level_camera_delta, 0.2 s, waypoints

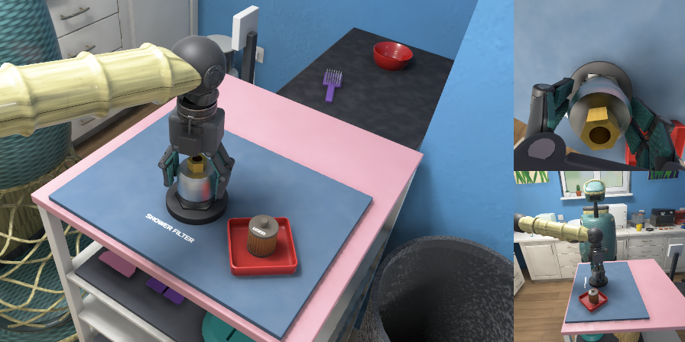R -58 599 645, 0 100 0, 97 0 -23, 82. Camera 1531, 5 66 75, 100 -8 0

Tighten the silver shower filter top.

R500500500500449500500
